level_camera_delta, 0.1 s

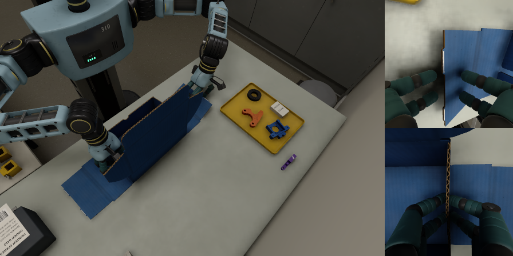R -194 716 284, 20 96 -18, -67 1 -74, 0, tips 18 -7 130, 19 5 120, -19 7 128, -19 -7 128. L 52 732 563, -25 93 -27, -62 -37 -69, 32, tips 18 24 109, 19 -24 109, -19 -24 109, -19 24 109. Base. Camera 739, 5 86 51, 100 -6 0

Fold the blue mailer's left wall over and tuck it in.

R500504499500500501500t501521488i500486493m500490495r500510495 L485494483500500500501t500500500i500500500m500500500r500500501 B500500500
